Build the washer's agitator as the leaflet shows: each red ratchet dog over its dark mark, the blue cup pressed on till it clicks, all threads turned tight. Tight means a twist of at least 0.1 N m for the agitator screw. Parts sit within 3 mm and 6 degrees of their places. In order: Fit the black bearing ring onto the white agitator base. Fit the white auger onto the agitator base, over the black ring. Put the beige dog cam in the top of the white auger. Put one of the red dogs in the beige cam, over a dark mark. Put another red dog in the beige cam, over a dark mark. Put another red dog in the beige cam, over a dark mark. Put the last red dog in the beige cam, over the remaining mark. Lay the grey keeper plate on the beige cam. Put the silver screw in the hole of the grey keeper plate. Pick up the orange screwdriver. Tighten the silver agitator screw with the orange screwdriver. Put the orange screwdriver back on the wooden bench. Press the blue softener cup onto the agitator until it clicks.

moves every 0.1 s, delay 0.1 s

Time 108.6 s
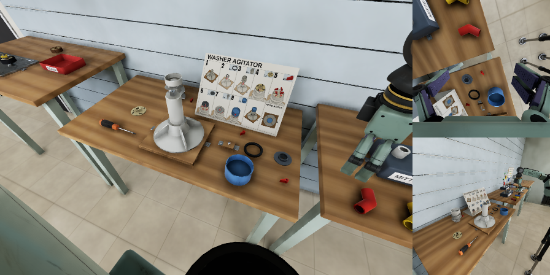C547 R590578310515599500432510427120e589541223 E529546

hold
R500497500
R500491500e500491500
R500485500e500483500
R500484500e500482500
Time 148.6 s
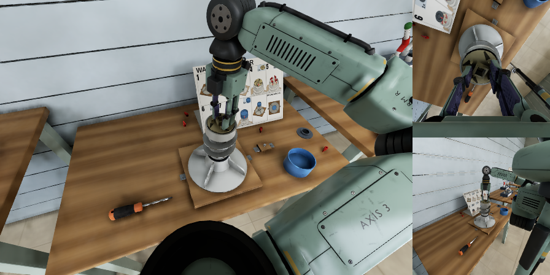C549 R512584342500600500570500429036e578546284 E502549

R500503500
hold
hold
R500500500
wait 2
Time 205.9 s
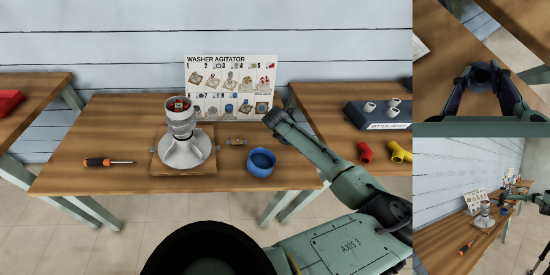C549 R592644380555574539570485430036e587589271 E502549

hold
hold
R500495500
R499489500
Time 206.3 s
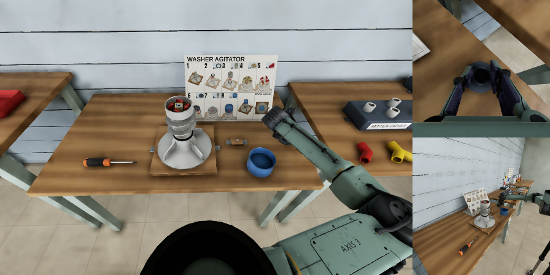C549 R592643380555574539570485430036e588589271 E502549

R499477500
R496466499499498501500
R489457496498494501500
R480452494497491502500
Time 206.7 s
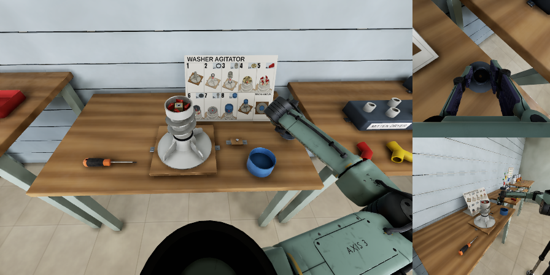C549 R590630380552575540573485433036e589582270 E502549

R473450492497488503500
R468449490496486503500
R463453488496485502500
R458455487497485502500
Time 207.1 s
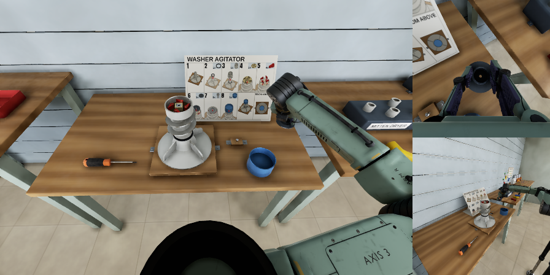C549 R579612376543579545583485447036e589574267 E502549

R454458486498485503500e499478495
R451460485498484502500e498478497
R449463484498484502500e498483500
R446465484499484502500e497484503
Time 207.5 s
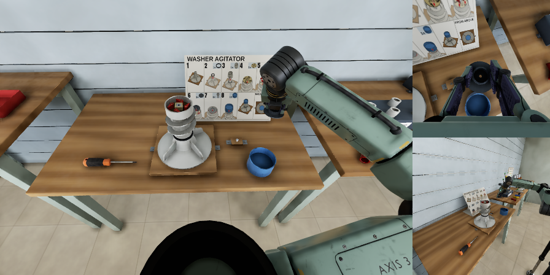C549 R556592369528581551594486470036e589563265 E502549

R445468483500484502500e496486506
R443470483500483501500e496487508
R443475483501483501500e495490511
R443480483501484501500e494490514
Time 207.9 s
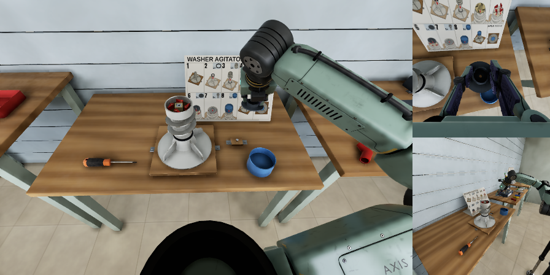C549 R533579362515581557599487493036e587557268 E502549

R440484482502484501500e493491517
R441489481502485501500e492492519
R442495482503485501500e491494521
R444500484503486501500e490494523
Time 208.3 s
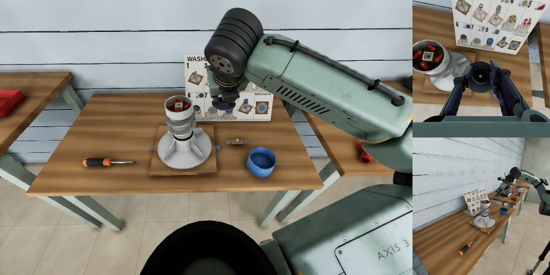C549 R511574355503579561598487512036e585553274 E502549

R445504486504487500500e489493525
R449506489504488500500e486494527
R454508496503489500500e485495528
R464509503503491500500e486497524
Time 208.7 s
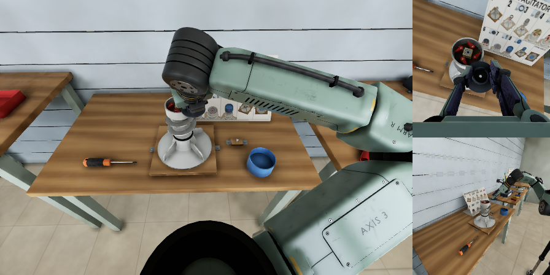C549 R487576350491576565594485531036e578549287 E502549

R478508507
R490506508501498501500
hold
hold
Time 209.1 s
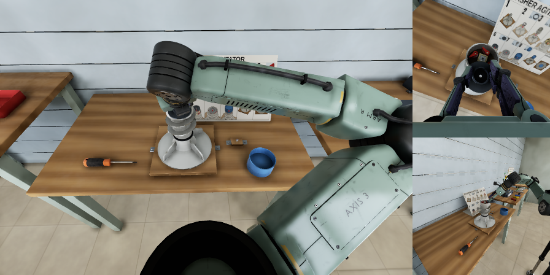C549 R480579353487574566593485535036e575550292 E502549

hold
R499500504
R498500509
R497500515
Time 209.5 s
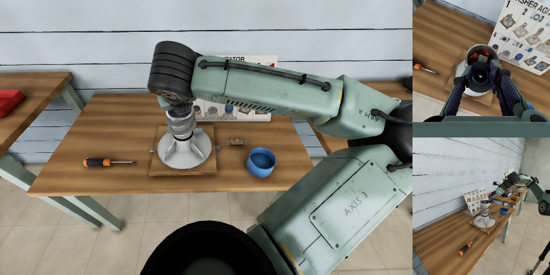C549 R480579354487574566593485535036e574550293 E502549

R497500519
R496501521
R496501521
R497504516
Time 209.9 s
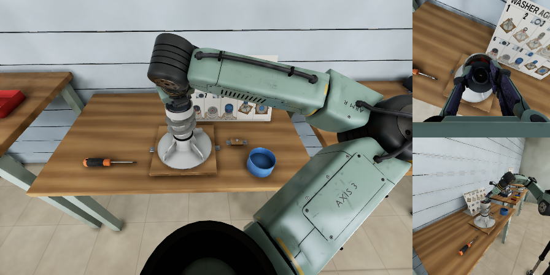C549 R479580363487574565593485535036e572550298 E502549

R498507510
R499509505e499500501
R499507502
R500505500
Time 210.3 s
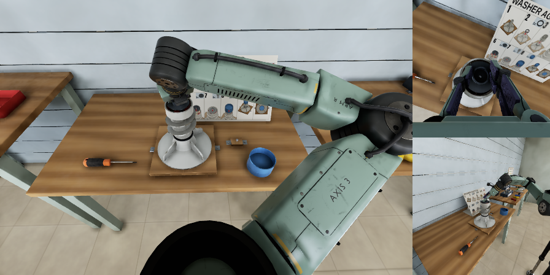C549 R478583366487574566593485535036e571551299 E502549

R500503500
hold
R500500500500500500514
hold
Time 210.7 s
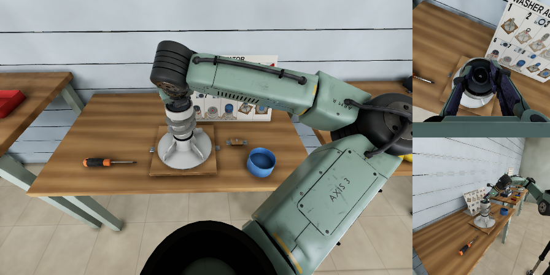C549 R478584366487574566593485535037e571551299 E502549

hold
hold
hold
hold
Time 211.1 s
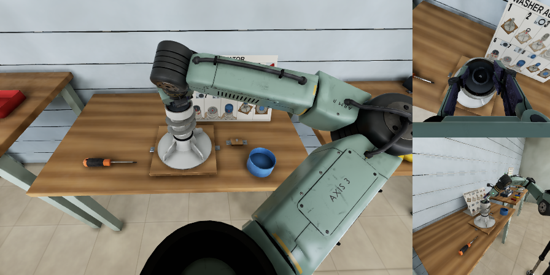C549 R478584366487574566593485535050e571551299 E502549

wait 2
R500495500
R502489500499501500470
R511480501496506504500
R523475504492513509500
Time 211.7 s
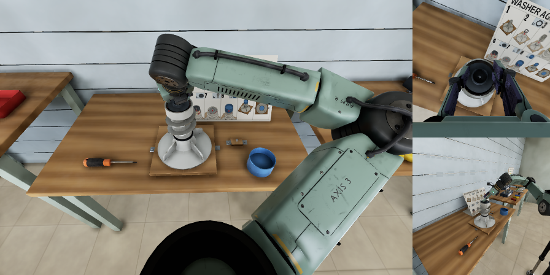C549 R478581366488575565593486534046e571550299 E502549

R542481509485525516500
R556496511480535521500e513508484
R561517512477542522500e514511484
R559533511477545520500e511512488
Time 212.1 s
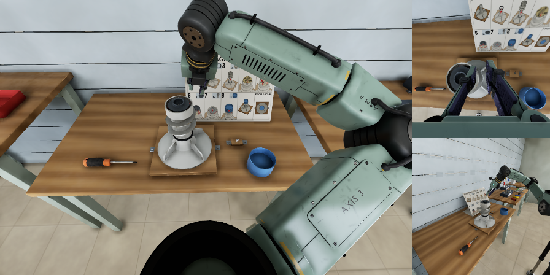C549 R501577370491588547597518485020e576553292 E502549

R552544510478546516500e508515494
R548552508479547513500e505517499
R541555507480546509500e502515503
R536558506481546506500e499514507
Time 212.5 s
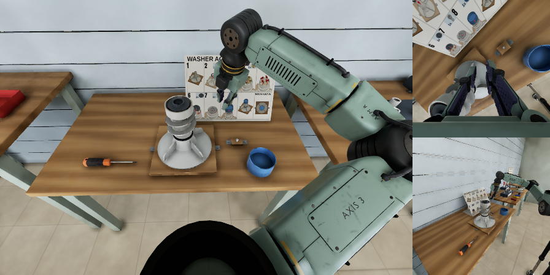C549 R519595373495597525566522429020e578558291 E502549

R527557504483543503500e497515510
R519556503486538501500e495517513
R512549502490527499500e496516510
R507541501494517499500
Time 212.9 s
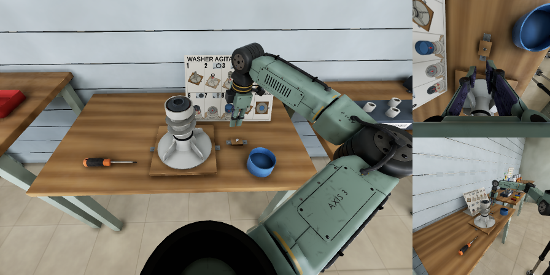C549 R530621375499600502510502401020e577567296 E502549

R504526500498509499500
R501515500
R500506500
hold
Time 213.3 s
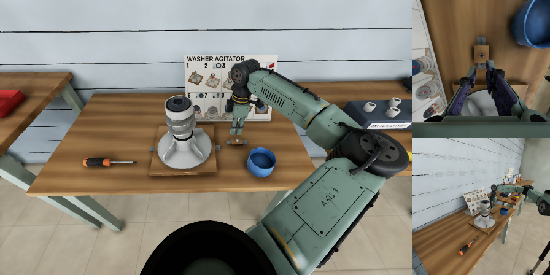C549 R531629375500600500502500400020e577570297 E502549

hold
hold
R503504500
R506510500
R510518500
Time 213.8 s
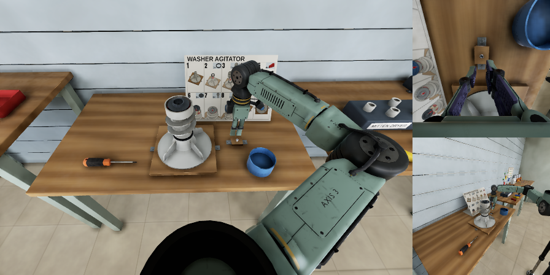C549 R533631375500600500502500400020e577572296 E502549

R511523501e503509496
R508524501
R503522500
R500514500
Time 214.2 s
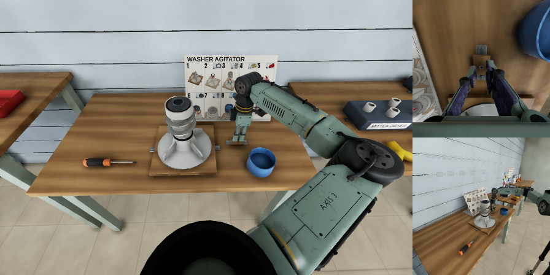C549 R536640375499600500502500400020e578575295 E502549

R500507500
R500503500
hold
hold
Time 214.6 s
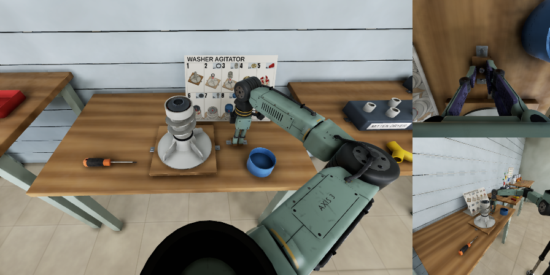C549 R536643375500600500502500400020e578578295 E502549

R500500500500500499487
hold
hold
hold
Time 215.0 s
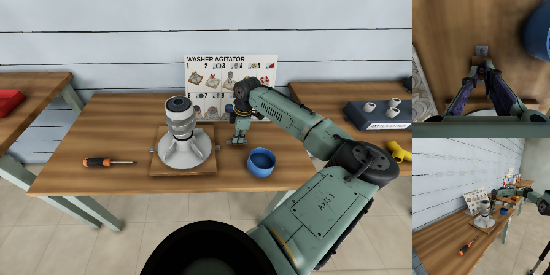C549 R536643375500600500502500400009e578577295 E502549

R500499500500500501497
hold
hold
hold
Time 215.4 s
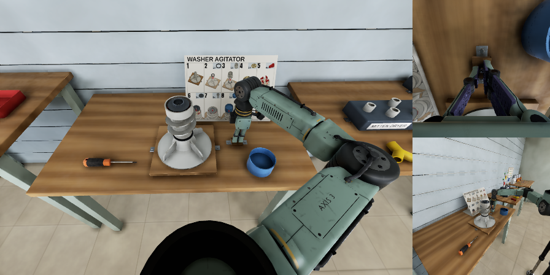C549 R536643375500600500502500400008e578578295 E502549

R500496500
R500490500
R500479500
R499469500e499482501
R495458499e497475503
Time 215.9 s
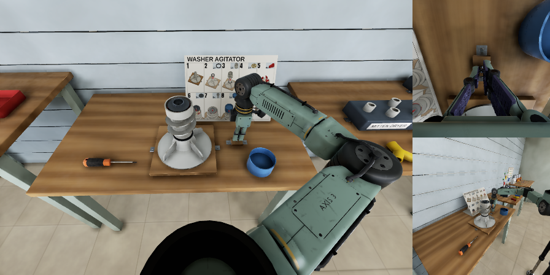C549 R536636375499600500502500400008e578573295 E502549

R491452498e496474503
R487446498e493473506
R484444498499500500500e491473507
R479443497e488469508
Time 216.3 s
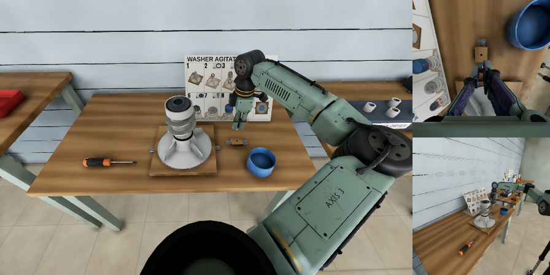C549 R531615375500600500502500400008e576562297 E502549

R474444496
R468444495
R466448495e481472512
R462450495e477470513
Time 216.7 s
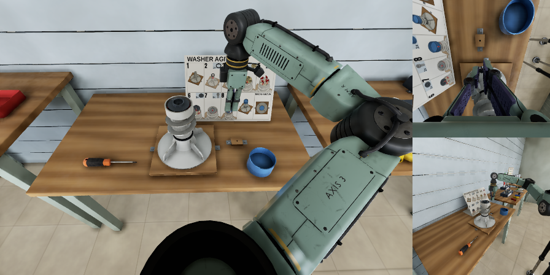C549 R522594373500600500502500400008e571553300 E502549

R457452494e474471514
R453459493e472476515
R448467492500500500500e470478516
R446484491e471485517
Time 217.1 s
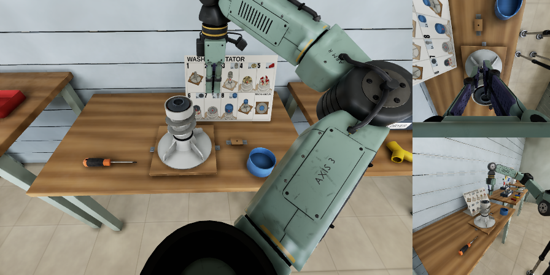C549 R501572370500600500502500400008e557538307 E502549

R447499492e474493517
R458514494e482501515
R469521496
R485519498
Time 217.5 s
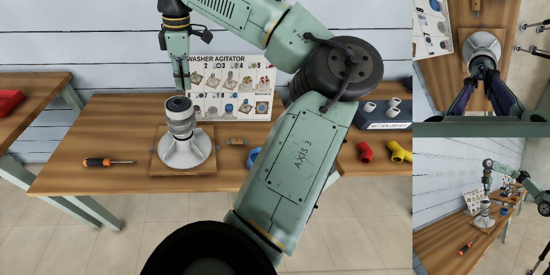C549 R481573367501600500502500400008e549537314 E502549

R495513499
R499507500
hold
hold
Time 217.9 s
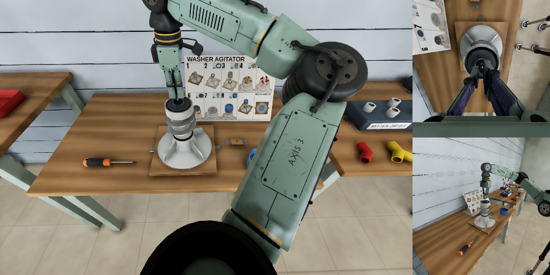C549 R478578367500600500502500400008e549539315 E502549

hold
R501501500
R501503500
R501505500
R501507500
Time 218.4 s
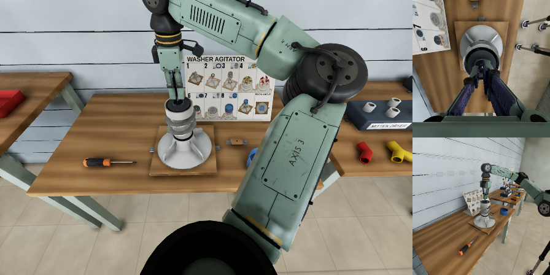C549 R478579367500600500502500400008e549540315 E502549

R501507500
R501507500
R500506500
R500505500
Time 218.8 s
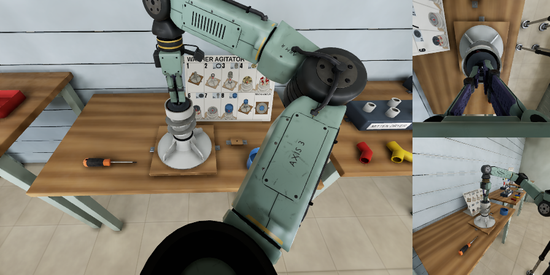C549 R479582367500600500502500400008e550542315 E502549

R499504500
R499505500
hold
hold
R500503500
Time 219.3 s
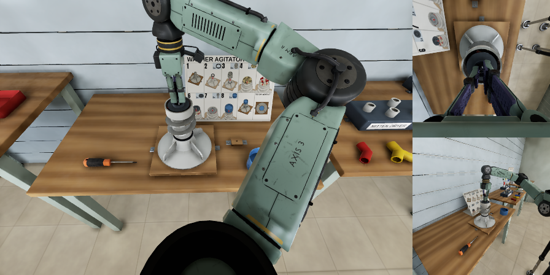C549 R479582367500600500502500400008e550542315 E502549

R500501500e500497498
R500501501
hold
R499501501
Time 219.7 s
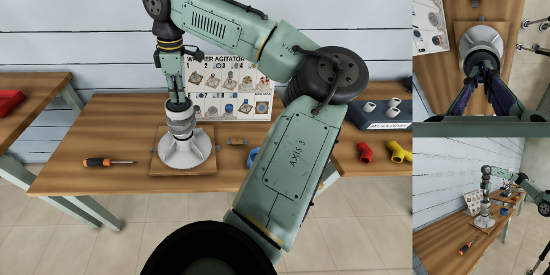C549 R479582367500600500502500400008e550541315 E502549

R498501500
hold
R499501498
R500501498
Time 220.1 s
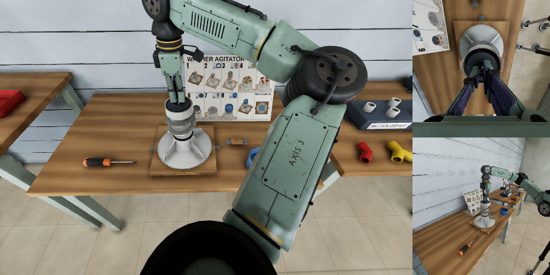C549 R478582367500600500502500400008e550541315 E502549

R501501498
R502501500
hold
R502501501
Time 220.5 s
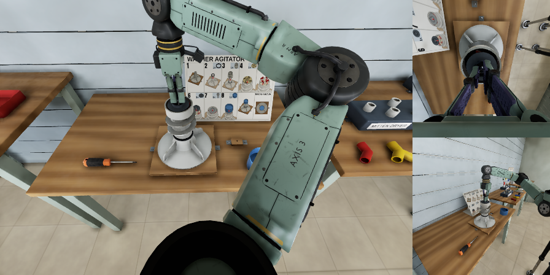C549 R479582366500600500502500400008e550541315 E502549

R501501502
R500501502
R498501501
hold
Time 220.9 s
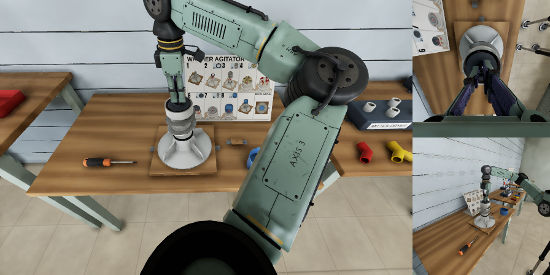C549 R479582367500600500502500400008e550541315 E502549

R499501499
R500503499
R500505499
hold
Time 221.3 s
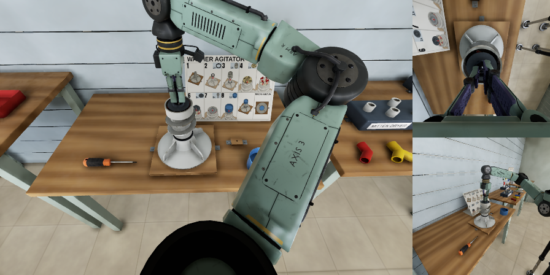C549 R479582367500600500502500400008e550541315 E502549

hold
R500503500
R500501500
R500501501
R500501502
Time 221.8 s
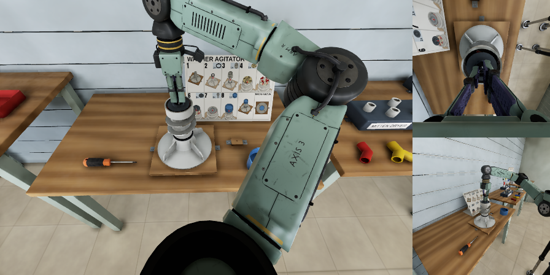C549 R479582367500600500502500400008e550541315 E502549

R499501501
R498501500
R498501498
hold
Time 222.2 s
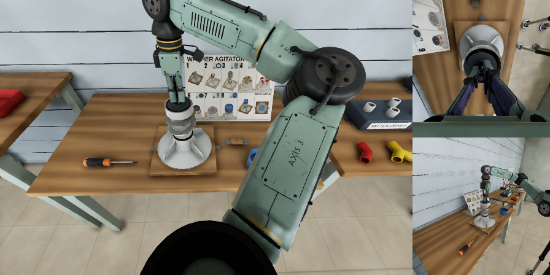C549 R478582367500600500502500400008e549541315 E502549

R501500498
R502500498
R502500499
R502500501
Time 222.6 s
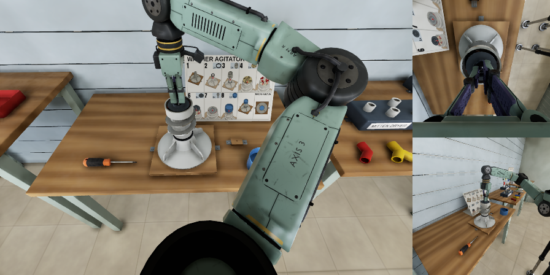C549 R479582366500600500502500400008e550541315 E502549

R502500502
R501500502
R499500502
R498500502
